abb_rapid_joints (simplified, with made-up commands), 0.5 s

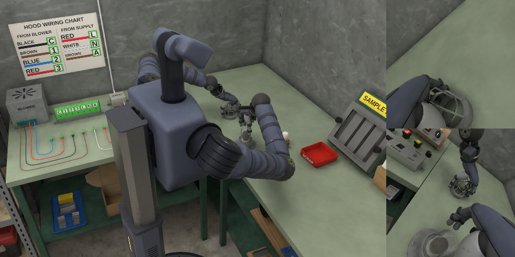R joints 54 -1 -62 84 51 -72 -4, 483 173 954, -1 0 -100, 30 95 0, 61, tips 15 9 124, 24 85 126, 6 85 125, -10 40 66, -22 39 60. L joints 75 69 -102 90 67 -29 27, 563 407 877, 0 0 -100, -99 15 0, 61, tips 15 -10 124, 20 -87 125, 4 -86 125, -12 -78 121, -28 -80 109. Torso joints 748. Base. Camera -384 -891 1911, 40 71 -57, 86 -51 -3
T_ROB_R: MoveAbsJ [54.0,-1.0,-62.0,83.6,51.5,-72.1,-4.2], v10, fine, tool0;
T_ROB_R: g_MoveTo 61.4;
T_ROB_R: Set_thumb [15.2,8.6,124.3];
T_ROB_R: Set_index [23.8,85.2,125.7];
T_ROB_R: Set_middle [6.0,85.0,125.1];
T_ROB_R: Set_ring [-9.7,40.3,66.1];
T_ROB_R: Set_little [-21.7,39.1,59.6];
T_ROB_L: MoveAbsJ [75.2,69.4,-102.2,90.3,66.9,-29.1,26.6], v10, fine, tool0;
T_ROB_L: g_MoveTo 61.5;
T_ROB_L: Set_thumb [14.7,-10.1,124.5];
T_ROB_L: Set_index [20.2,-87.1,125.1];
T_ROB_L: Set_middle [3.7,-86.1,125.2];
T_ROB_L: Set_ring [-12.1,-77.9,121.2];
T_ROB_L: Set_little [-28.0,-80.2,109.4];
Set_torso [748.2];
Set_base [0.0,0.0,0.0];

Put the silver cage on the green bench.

T_ROB_R: MoveAbsJ [52.6,-0.6,-62.5,82.9,50.7,-70.1,-5.2], v40, fine, tool0;
T_ROB_R: g_MoveTo 61.3;
T_ROB_R: Set_thumb [15.3,8.7,124.3];
T_ROB_R: Set_index [23.8,85.9,125.7];
T_ROB_R: Set_middle [6.0,85.2,125.1];
T_ROB_R: Set_ring [-9.7,40.2,66.7];
T_ROB_R: Set_little [-21.5,39.1,58.9];
T_ROB_L: MoveAbsJ [75.1,69.4,-102.2,90.2,66.8,-29.0,26.7], v10, fine, tool0;
T_ROB_L: g_MoveTo 46.3;
T_ROB_L: Set_thumb [16.9,-57.0,110.5];
T_ROB_L: Set_index [19.2,-57.1,120.1];
T_ROB_L: Set_middle [4.6,-67.9,121.4];
T_ROB_L: Set_ring [-11.2,-73.8,120.5];
T_ROB_L: Set_little [-27.9,-80.0,109.4];
